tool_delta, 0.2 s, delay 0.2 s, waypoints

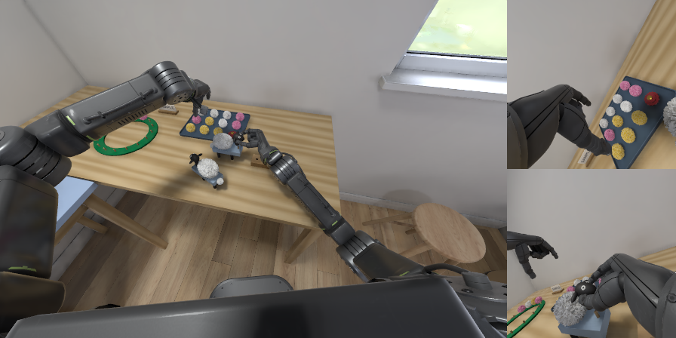R -44 405 451, -91 23 34, 28 -25 93, 12, tips 14 22 105, 13 54 106, 6 37 54, -8 36 48, -18 34 44. L -177 328 531, -23 91 35, -40 24 -88, 49, tips 12 3 105, 12 -81 106, 5 -36 62, -8 -34 56, -18 -33 50. Base. Camera 518, 0 79 61, 100 0 0

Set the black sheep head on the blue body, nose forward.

R479497503501498502488t500509498i501492498m500500500r500499501l500500500 L500500500500500499499t500499500i500500500m500500500l500500499 B500500500
